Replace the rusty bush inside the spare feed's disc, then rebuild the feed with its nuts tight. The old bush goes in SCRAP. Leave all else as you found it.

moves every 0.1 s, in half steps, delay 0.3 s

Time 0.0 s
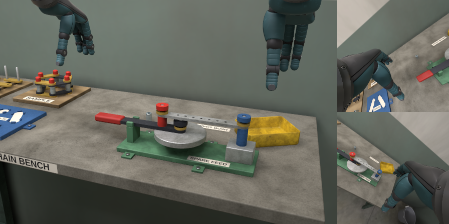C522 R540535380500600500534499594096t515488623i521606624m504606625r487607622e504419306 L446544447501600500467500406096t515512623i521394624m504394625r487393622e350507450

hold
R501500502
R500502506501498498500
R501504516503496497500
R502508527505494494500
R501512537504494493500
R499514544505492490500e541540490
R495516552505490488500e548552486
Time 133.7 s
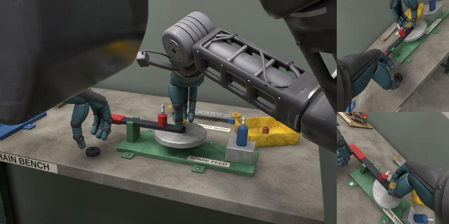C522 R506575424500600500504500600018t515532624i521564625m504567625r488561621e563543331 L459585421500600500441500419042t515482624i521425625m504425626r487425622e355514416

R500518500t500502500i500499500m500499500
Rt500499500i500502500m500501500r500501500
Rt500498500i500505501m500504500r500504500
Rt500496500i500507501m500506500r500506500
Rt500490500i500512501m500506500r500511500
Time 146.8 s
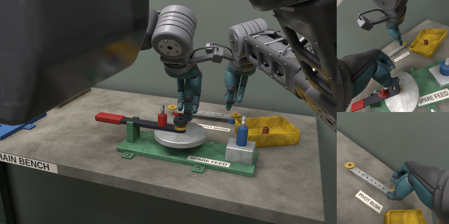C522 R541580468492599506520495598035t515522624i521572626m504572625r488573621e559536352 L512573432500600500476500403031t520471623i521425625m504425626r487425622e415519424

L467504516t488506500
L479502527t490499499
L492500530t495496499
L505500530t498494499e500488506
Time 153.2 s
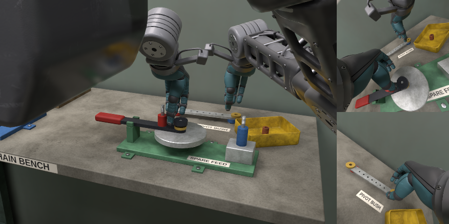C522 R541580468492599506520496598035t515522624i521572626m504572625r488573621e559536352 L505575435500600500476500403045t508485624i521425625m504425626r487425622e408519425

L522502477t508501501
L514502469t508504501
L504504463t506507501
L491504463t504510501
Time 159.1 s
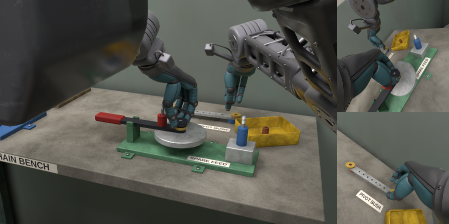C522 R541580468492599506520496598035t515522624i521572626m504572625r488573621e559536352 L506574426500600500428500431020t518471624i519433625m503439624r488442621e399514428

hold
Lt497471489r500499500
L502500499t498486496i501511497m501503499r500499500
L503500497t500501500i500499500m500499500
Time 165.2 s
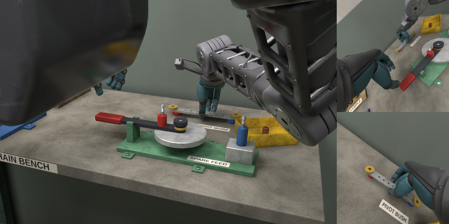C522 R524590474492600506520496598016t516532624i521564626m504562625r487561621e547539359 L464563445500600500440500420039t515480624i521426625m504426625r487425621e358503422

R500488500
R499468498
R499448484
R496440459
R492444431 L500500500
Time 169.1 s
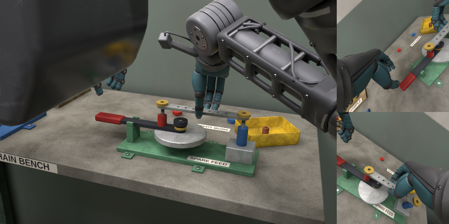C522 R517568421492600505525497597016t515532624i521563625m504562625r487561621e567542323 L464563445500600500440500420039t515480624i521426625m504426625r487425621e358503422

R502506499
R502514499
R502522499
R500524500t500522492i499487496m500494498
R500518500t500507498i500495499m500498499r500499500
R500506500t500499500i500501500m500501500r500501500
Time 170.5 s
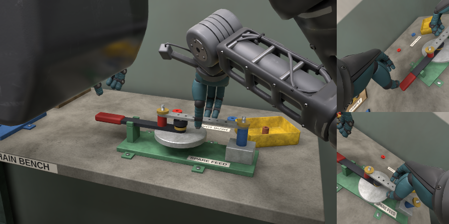C522 R517572421492600505525497597035t515522624i521572626m504571625r487571621e567542321 L464563445500600500440500420039t515480624i521426625m504426625r487425621e358503422

hold
R500476500 L517508514500496500500
R501454502 L538520530500492500500e546510520
R507438508 L563532550500488500500e573518528
R511444515500498500500t500498500i500502500m500503500r500503500 L575538563500484500500e590524527
R517470530499484498500 L583542567500482500500e599526524
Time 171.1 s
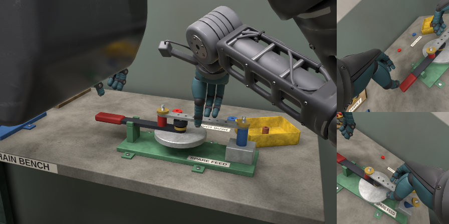C522 R517569421492600505525497597035t515521624i521572626m504571625r487572621e567542321 L466564447500600500441500419039t515480624i521426625m504426625r487425621e359503423

R524498545499470496500i500502500 L585542568502482499500
R534518559499462496500 L586542570502484499500
R539524566499460498500 L583542569502484499500
R540528569501460498500 L583542569502482499500
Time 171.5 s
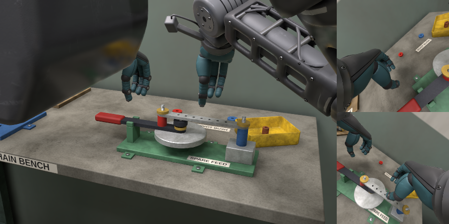C522 R519561425493600504518497598039t515520624i521574626m504574625r487575621e568539326 L481572459500600499451499413039t515480624i521426625m504426625r487425621e376507428

R538530570501460496500 L578540566502482499500
R538530570501460496500 L566532553502486499500e598508487
R540530569501460496500 L545524539502492499500
R540528569501460496500 L523512522502496499500
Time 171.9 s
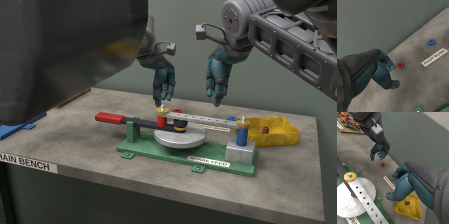C522 R527566439494600502490497600040t515519624i521574626m504574625r487575621e571535332 L498580473500600499462499408040t515480624i521426625m504426625r487425621e398513429

R537528568501460496500 L507504508502498499500
R537528568501460496500
R537532566501462496500
R531536555501468496500
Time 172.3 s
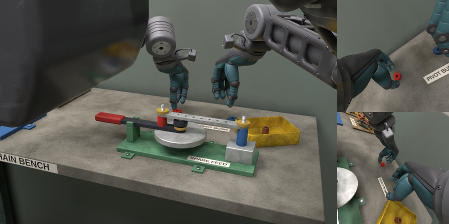C522 R535572453497600500463498593040t515519624i521574626m504574625r487575621e570532342 L506585479500600499467499406040t515480624i521426625m504426625r487425621e414514426

R525540541501474496500
R515546523
R507546510
R502532501
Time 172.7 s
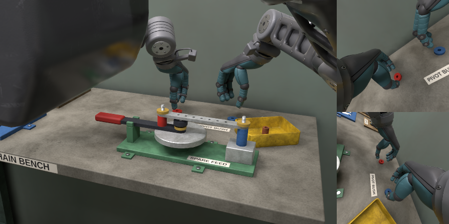C522 R542577464499600500444499583040t515519624i521574626m504574625r487575621e563528356 L506584479500600500467500406040t515480624i521426625m504426625r487425621e414514426

hold
hold
hold
hold
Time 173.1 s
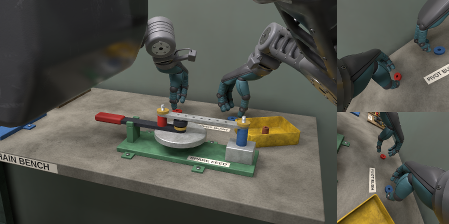C522 R543585467500600500439500579040t515519624i521574626m504574625r487575621e559528361 L506584479500600500467500406040t515480624i521426625m504426625r487425621e414514426

R500514500 L502516501
R501526502 L503530503
R501534502 L502536501
R500530500500498500500 L502530499
R500518500 L500518500
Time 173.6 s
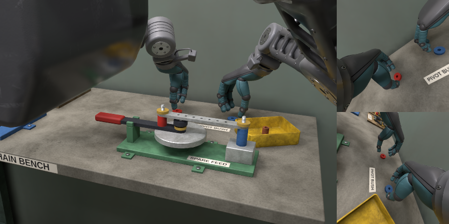C522 R544585467500600500439500579040t515519624i521574626m504574625r487575621e558528361 L506584479500600500467500406040t515480624i521426625m504426625r487425621e414514426

L500508500
hold
Rt499506500i500494500m500495500r500494500 Lt500495500i500506500m500506500r500505500
Rt500512500i500488500m500489500r500488500 Lt500489500i500512500m500512500r500511500
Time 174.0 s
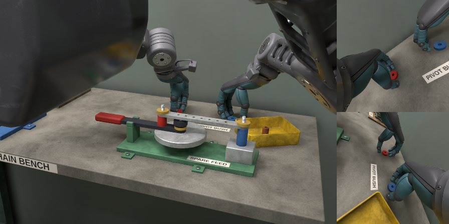C522 R544591468500600500438500579039t515519624i521574625m504574625r487575621e556529362 L507591480500600500467500406040t515480624i521426625m504426625r487425621e416517424

Rt500512500i500487500m500489500r500488500 Lt500489500i500512500m500512500r500511500
Rt500503499i500497499m500499500r500494500 Lt500491500i500506500m500505500r500504500
R499506496t501508498i499495498m500500499r500497500 Lt500499499i500502499m500500499r500506500
Rt501514496i499492497m500498499 Lt500493497i500505498m500502498
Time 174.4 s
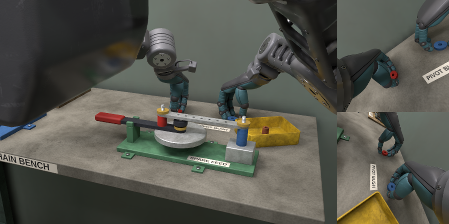C522 R544591468500600501438499579025t515527624i521566626m504567625r487567622e556529362 L507591480500600500467500406024t515473624i521434626m504434625r487433621e416517424

Rt502515496i499490497 Lt501487496i500509497m500505498
Rt501515496i500489497m500496499r500498500 Lt501490497i500506498m500503499r500502500
Ri500488497 Lt501490498m500504499
Rm500495499
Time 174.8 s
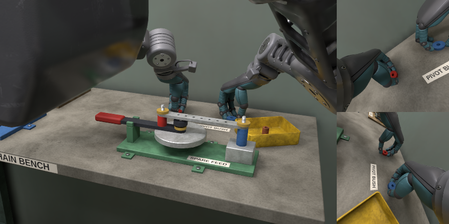C522 R544591468500600501438499579021t515529624i521566625m504566625r487562622e556529362 L507591480500600500467500406021t515472624i521436625m504435625r487439621e416517424

hold
hold
hold
R501480498 L499476498
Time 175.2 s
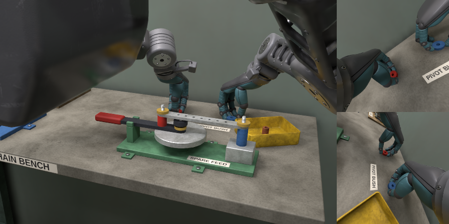C522 R544591468500600501438499579020t515530624i522565625m504565625r487560622e556529362 L507591480500600500467500406020t516471624i521437625m504436625r487441621e416517424

R500454494 L498452494
R501430481500502500500t502512496i499491497m501496498 L494438475500498500500e468474518
R497426461t502510497i499492498m501497498 L491444448e462478518
R495436428500504500500e564498428 L485446417498496501500
R490446405500506500500t502511497 L481444403498494501500t500489497i499507499
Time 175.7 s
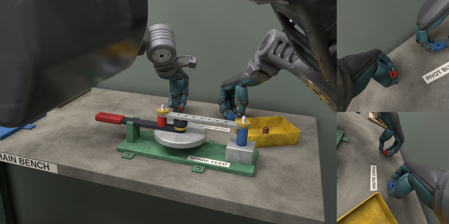C522 R544587467500600500438500579020t514530624i522565625m504565625r487560622e558528361 L507587479500600500467500406020t516471624i521437625m504436625r487441621e415516425

R490450392500506500500t502513497i499491498 L480440399501494502500t500487496i499508498m501505498
R488450391499506502500t502515496i499490497m500496499 L480440399501494502500t500485495i499509497
R488450393499506502500i499489497 L480440399498494501500t501486496e481488506
R490450392498506501500 L480440399498494501500t501485496i500510497m500507498r500502500e489486505
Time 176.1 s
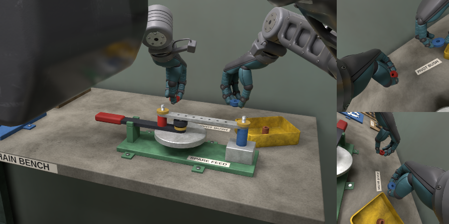C522 R543574455501600501441500580020t515529624i521565625m504565624r487560622e570528348 L504575465500600500469500405020t516471624i521437625m504436625r487441621e406512428

R491450394498506501500 L481440403499494502500e497488505
R490454397 L483448409e505494503
R490470413499504502500 L486472427498496501500e508500500
R492490433 L491500448
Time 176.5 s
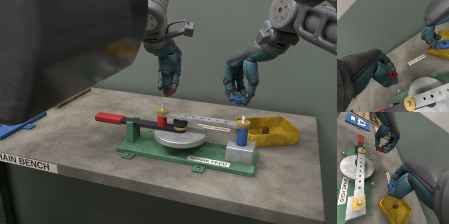C522 R540564433500600501444499583020t515530624i521565626m504565625r487560622e580525328 L500563445500600500473500404019t515470624i521437625m504436625r487441621e401510430

R497518461500502500500 L496528472
R499534482t502512496i499491497 L499542490t501489497i499506498m500505498
R501530496t502510498i499492498m500497499 L499532498
hold
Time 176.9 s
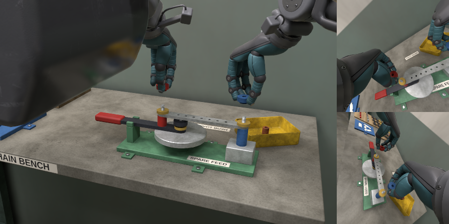C522 R538558415500600500446500584020t515530624i521565626m504565625r487560622e587517313 L497557430500600500476500403019t515471624i521438625m504436625r487443621e402510430

Ri500492498 L501500502
Rt501510497
hold
hold
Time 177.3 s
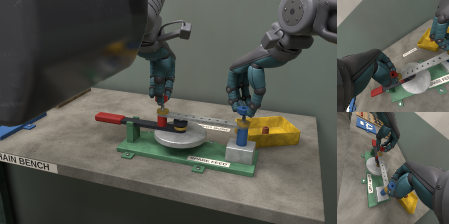C522 R538563413500600501447500585020t516529624i521565626m504564625r487560622e587517310 L497562429500600500476500403019t515471624i521437625m504436625r487443621e402513429

R501502502 L502502501
R503502503 L506504505
R503504503 L507506504
L505504503
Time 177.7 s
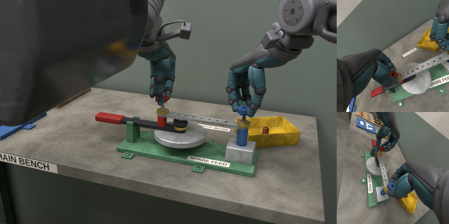C522 R538563413500600500447500585020t516529624i521565626m504565625r487560622e587517310 L497562429500600500476499403019t515471624i521437625m503436625r487443621e402513429

R501504502 L500504500
R500506500 L498506501
R500506500 L500506500
R500506500 L500506500
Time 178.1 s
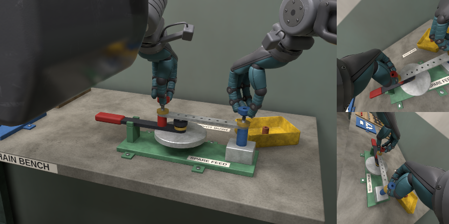C522 R539563413500600500447500585020t516529624i521565626m504565625r487560622e586518311 L498563429500600499476499403019t515471624i521437625m503436625r487443621e403513428

R500506500 L500508500
R500500500 L500500500t500488497i500507498
Lt500486496i500508498m501506498
hold
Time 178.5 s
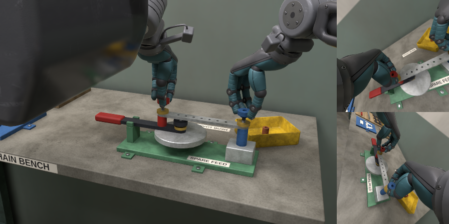C522 R539564413500600500447500585020t516529624i521565626m504565625r487560622e586518311 L498564430500600500476500403019t515471624i521437625m503436625r487443621e402514428

hold
hold
Rt500510498
Lt500487497
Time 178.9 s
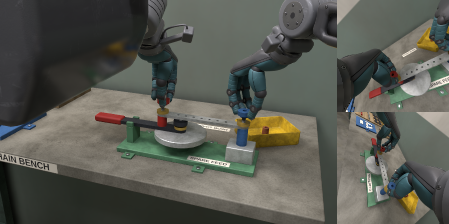C522 R539564413500600500447500585020t516529624i521565626m504564625r487560622e586518311 L498564430500600500476499403019t515471624i521438625m504436625r487443621e402514428

R500502500 Lt500489497i500506498m500505498
R500504500
R500506500
R500508500
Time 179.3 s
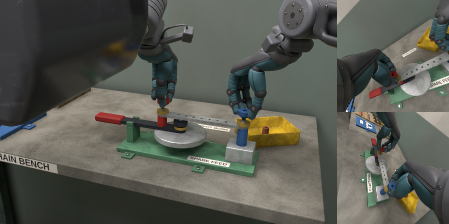C522 R539564413500600500447500585020t515529624i521565626m504564625r487560622e586518311 L498564430500600500476500403019t515471624i521438625m504436625r487443621e402514428

R500506500
hold
hold
Rt501511497
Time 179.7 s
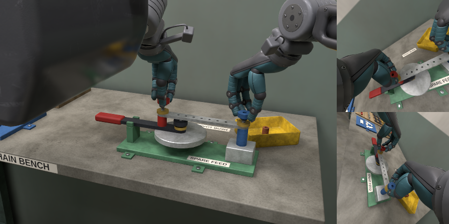C522 R539565413500600500447500585020t515529624i521565626m504564625r487560622e586518310 L498564430500600500476499403019t515471624i521438625m504436625r487443621e402514428

hold
L500500500
Rt501512497 L500496500
Rt501513496i499491497m500497498 L500492500
Rt501515495i499490497m500496498 L500492500
Rt501510497i499493498m500497499
Rt501512497i500492498
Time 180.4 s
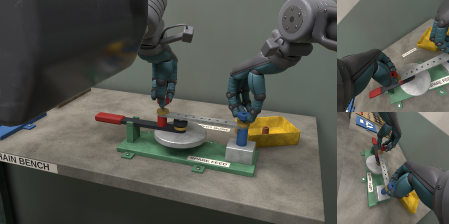C522 R539566413500600500447500585020t515529624i521565626m504564625r487560622e586518310 L498564429500600499476499403019t515471624i521438625m504436625r487443621e402514428

Rt501514496i500491497
Rt501516496i499490497m500496499
Ri499490497
Rt501517495i499489497m500495498r500499500
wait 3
L501500498
L501502498
L499506498t501489497
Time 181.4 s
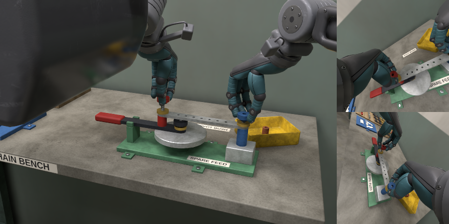C522 R538566413500600500447500585020t515529624i521564626m504564624r487559621e586518310 L498563429500600499476499403019t515471624i521438625m504436625r487443621e402513428

L501506502
L501506502
L501506502
L500508500
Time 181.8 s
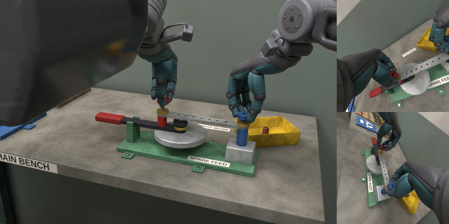C522 R538566413500600500447500585020t515529624i521564626m504564624r487559621e586518310 L498564429500600499476499403019t515471624i521438625m504436625r487443621e402514428

hold
hold
L501502502
hold
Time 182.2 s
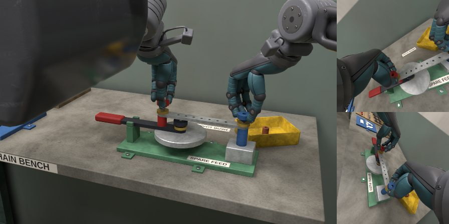C522 R538566413500600500447500585020t515529624i521564626m504564624r487559621e586518310 L498565429500600500476499403019t515471624i521438625m504436625r487443621e402514428

hold
hold
hold
hold
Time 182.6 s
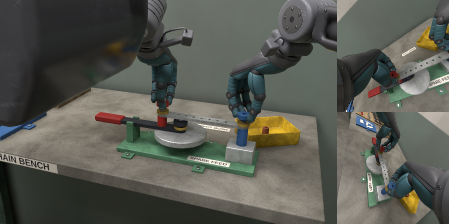C522 R538566413500600500447500585020t515529624i521564626m504564624r487559621e586518310 L498565429500600499476499403019t515471624i521438625m504436625r487443621e402514428

hold
Rt500512497i499492498m501497499 Lt501492498i499504499m501504499
Rt500503499i500498499m500499499 L501498504t500498500i500501500m500501500
Rt500499500i500501500m500501500r500501500 Lt500501500i500499500m500499500r500499500
Rt500497500i500503500m500503500r500504500 Lt500503500i500497500m500496500r500496500
Rt500495500i500506500m500505500r500507500 Lt500504500i500493500m500494500r500493500
Rt500491500i500510500m500509501r500512500 Lt500508499i500489500m500491500r500484500
Rt500493500i500507500r500512500 Lt500508500r500488500
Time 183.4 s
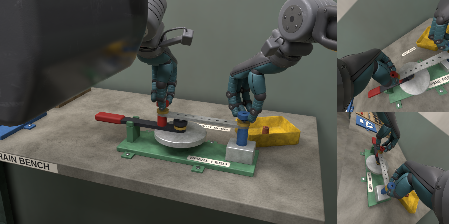C522 R539566413500600500447500585022t515528624i522566626m504565624r487559621e586518310 L498565429500600499476499403021t515473624i521438625m504436625r487443621e402514428

Rt500496500 Lt500504500r500491500
hold
Ri500499500 Lt500498500m500499500r500498500
hold
